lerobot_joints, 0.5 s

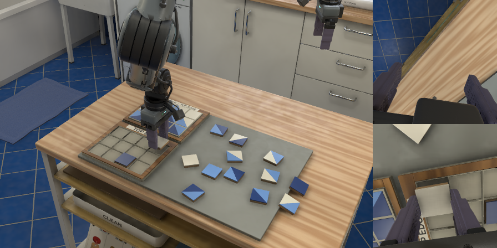R joints -20 46 -85 100 26 -50 -84, -64 -201 57, 0 0 -100, -50 -87 0, 44. L joints 7 -2 -18 95 -1 -102 19, 451 106 253, 0 0 -100, 0 -100 0, 94. Torso joints 756. Base. Camera 58 -1202 849, -3 81 -59, 100 4 0
{"right_j1.pos": -19.8, "right_j2.pos": 45.6, "right_j3.pos": -85.3, "right_j4.pos": 99.7, "right_j5.pos": 25.7, "right_j6.pos": -49.8, "right_j7.pos": -84.1, "right_grip.pos": 47, "left_j1.pos": 7.0, "left_j2.pos": -2.5, "left_j3.pos": -18.5, "left_j4.pos": 94.6, "left_j5.pos": -0.6, "left_j6.pos": -102.0, "left_j7.pos": 19.3, "left_grip.pos": 100, "t1.pos": 756.1, "forward.pos": 0.0, "left.pos": 0.0, "turn_left.pos": 0.0}

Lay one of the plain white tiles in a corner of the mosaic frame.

{"right_j1.pos": -19.5, "right_j2.pos": 44.2, "right_j3.pos": -84.5, "right_j4.pos": 96.5, "right_j5.pos": 23.7, "right_j6.pos": -48.4, "right_j7.pos": -82.6, "right_grip.pos": 42, "left_j1.pos": 7.0, "left_j2.pos": -2.5, "left_j3.pos": -18.5, "left_j4.pos": 94.6, "left_j5.pos": -0.6, "left_j6.pos": -102.0, "left_j7.pos": 19.3, "left_grip.pos": 100, "t1.pos": 756.1, "forward.pos": -0.1, "left.pos": 0.0, "turn_left.pos": 0.0}
